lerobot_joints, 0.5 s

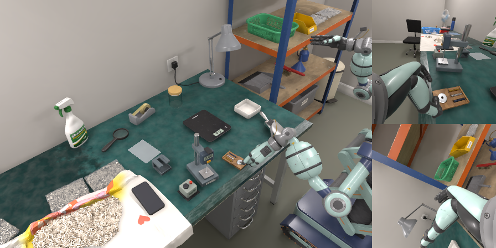R joints 48 14 -18 134 16 -90 125, 555 -91 376, 61 80 4, 77 -58 -26, 96, tips 15 -12 123, 21 106 124, 4 106 125, -13 107 122. L joints -5 46 21 125 10 -99 107, 446 552 65, 58 4 -81, 12 -99 4, 26, tips 16 -18 106, 16 -75 107, 6 -43 74, -10 -40 66. Torso joints 260. Camera -94 1339 1072, 58 -48 -65, -66 -75 -4
{"right_j1.pos": 47.5, "right_j2.pos": 14.1, "right_j3.pos": -17.8, "right_j4.pos": 134.3, "right_j5.pos": 15.9, "right_j6.pos": -89.6, "right_j7.pos": 124.7, "right_grip.pos": 100, "right_thumb_x.pos": 14.9, "right_thumb_y.pos": -12.0, "right_thumb_z.pos": 123.1, "right_index_x.pos": 21.1, "right_index_y.pos": 105.6, "right_index_z.pos": 124.2, "right_middle_x.pos": 3.9, "right_middle_y.pos": 106.3, "right_middle_z.pos": 125.3, "right_ring_x.pos": -12.5, "right_ring_y.pos": 106.7, "right_ring_z.pos": 121.6, "left_j1.pos": -5.4, "left_j2.pos": 46.3, "left_j3.pos": 20.7, "left_j4.pos": 125.3, "left_j5.pos": 10.4, "left_j6.pos": -99.3, "left_j7.pos": 107.4, "left_grip.pos": 27, "left_thumb_x.pos": 16.2, "left_thumb_y.pos": -18.3, "left_thumb_z.pos": 106.5, "left_index_x.pos": 16.2, "left_index_y.pos": -75.4, "left_index_z.pos": 107.4, "left_middle_x.pos": 6.3, "left_middle_y.pos": -43.3, "left_middle_z.pos": 74.4, "left_ring_x.pos": -10.2, "left_ring_y.pos": -39.8, "left_ring_z.pos": 65.6, "t1.pos": 260.1}

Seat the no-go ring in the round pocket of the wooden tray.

{"right_j1.pos": 47.5, "right_j2.pos": 14.1, "right_j3.pos": -17.8, "right_j4.pos": 134.3, "right_j5.pos": 15.9, "right_j6.pos": -89.6, "right_j7.pos": 124.7, "right_grip.pos": 100, "right_thumb_x.pos": 14.9, "right_thumb_y.pos": -12.0, "right_thumb_z.pos": 123.1, "right_index_x.pos": 21.1, "right_index_y.pos": 105.6, "right_index_z.pos": 124.3, "right_middle_x.pos": 3.9, "right_middle_y.pos": 106.3, "right_middle_z.pos": 125.3, "right_ring_x.pos": -12.6, "right_ring_y.pos": 106.7, "right_ring_z.pos": 121.6, "left_j1.pos": -14.2, "left_j2.pos": 44.4, "left_j3.pos": 33.4, "left_j4.pos": 135.5, "left_j5.pos": 13.6, "left_j6.pos": -99.1, "left_j7.pos": 103.0, "left_grip.pos": 28, "left_thumb_x.pos": 16.0, "left_thumb_y.pos": -17.9, "left_thumb_z.pos": 106.4, "left_index_x.pos": 15.9, "left_index_y.pos": -75.5, "left_index_z.pos": 107.3, "left_middle_x.pos": 6.3, "left_middle_y.pos": -43.2, "left_middle_z.pos": 74.4, "left_ring_x.pos": -10.3, "left_ring_y.pos": -39.9, "left_ring_z.pos": 65.3, "t1.pos": 259.9}
